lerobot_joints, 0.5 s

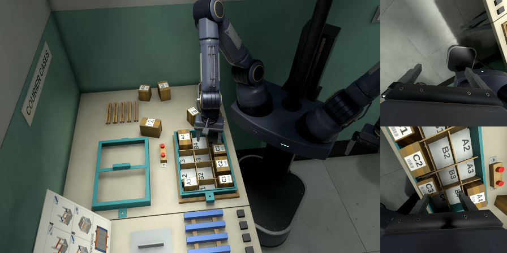R joints 14 22 18 125 -40 43 9, 356 -211 124, -1 1 -100, 44 -90 -1, 75. L joints -17 -14 -21 113 -26 80 1, 289 333 311, 0 0 -100, 0 -100 0, 110. Torso joints 578. Base. Camera 1108 196 1135, -56 -37 -74, -55 84 0
{"right_j1.pos": 13.7, "right_j2.pos": 21.7, "right_j3.pos": 18.1, "right_j4.pos": 124.8, "right_j5.pos": -40.0, "right_j6.pos": 43.5, "right_j7.pos": 9.2, "right_grip.pos": 68, "left_j1.pos": -17.3, "left_j2.pos": -14.3, "left_j3.pos": -21.4, "left_j4.pos": 113.0, "left_j5.pos": -25.6, "left_j6.pos": 80.1, "left_j7.pos": 0.8, "left_grip.pos": 100, "t1.pos": 577.9, "forward.pos": 0.0, "left.pos": 0.0, "turn_left.pos": 0.0}

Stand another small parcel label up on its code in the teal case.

{"right_j1.pos": 34.0, "right_j2.pos": 6.9, "right_j3.pos": 7.3, "right_j4.pos": 130.4, "right_j5.pos": -30.9, "right_j6.pos": 38.1, "right_j7.pos": -5.2, "right_grip.pos": 88, "left_j1.pos": -17.3, "left_j2.pos": -14.3, "left_j3.pos": -21.4, "left_j4.pos": 113.0, "left_j5.pos": -25.6, "left_j6.pos": 80.1, "left_j7.pos": 0.9, "left_grip.pos": 100, "t1.pos": 577.9, "forward.pos": 0.0, "left.pos": 0.2, "turn_left.pos": 0.0}
